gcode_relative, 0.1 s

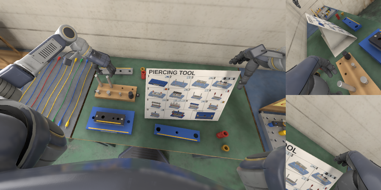R 431 -300 326, 0 0 -100, 100 0 0, 96, tips 15 -12 123, 21 106 124, 4 106 125, -13 107 122, -28 104 102. L 479 265 162, 0 0 -100, 0 100 0, 41, tips 15 -19 124, 24 -75 126, 6 -75 125, -10 -40 66, -21 -39 60. Base. Head 8 62. Camera 97 9 693, 46 7 -88, 14 -99 0

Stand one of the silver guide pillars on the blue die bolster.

T2 G91 G1 X-0.3 Y-0.6 Z-5.3 A0.0 B0.0 C0.0 S32.0
T2 M100 (thumb) -0.1 -2.6 0.0
T2 M100 (index) 0.0 3.0 0.0
T2 M100 (middle) 0.0 2.6 0.0
